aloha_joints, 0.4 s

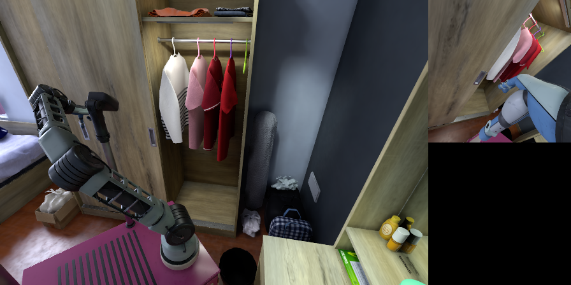R joints 8 -36 91 72 -10 94 84, 86 447 1166, 17 13 -98, 98 5 18, 81, tips 13 -7 104, 20 86 105, 5 86 105, -8 34 55, -18 33 50. Camera 54 -645 1588, 50 70 -51, 82 -57 1
[0.147, -0.628, 1.584, 1.259, -0.180, 1.635, 1.467, 1.00, 0.013, -0.007, 0.104, 0.020, 0.086, 0.105, 0.005, 0.086, 0.105, -0.008, 0.034, 0.055, -0.018, 0.033, 0.050]

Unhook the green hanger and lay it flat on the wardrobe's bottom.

[0.057, -0.603, 1.473, 1.157, -0.336, 1.620, 1.404, 0.81, 0.013, 0.001, 0.106, 0.020, 0.082, 0.106, 0.005, 0.082, 0.105, -0.008, 0.034, 0.054, -0.018, 0.033, 0.049]
